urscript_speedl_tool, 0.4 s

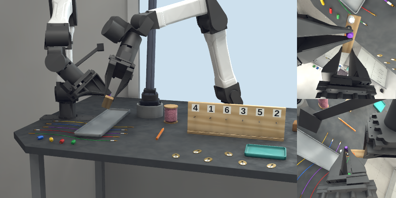R -130 257 1318, 69 72 -1, 43 -42 -80, 10. L -115 258 1259, -31 77 -56, 93 37 0, 25. Camera 398, 0 21 98, 100 0 0

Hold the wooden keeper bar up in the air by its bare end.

speedl(in_tool([-0.008, 0.000, 0.003, 0.01, 0.00, 0.01]), a=5) # right
rq_move(231) # right
speedl(in_tool([0.000, 0.000, 0.000, 0.00, 0.00, 0.00]), a=5) # left
rq_move(204) # left
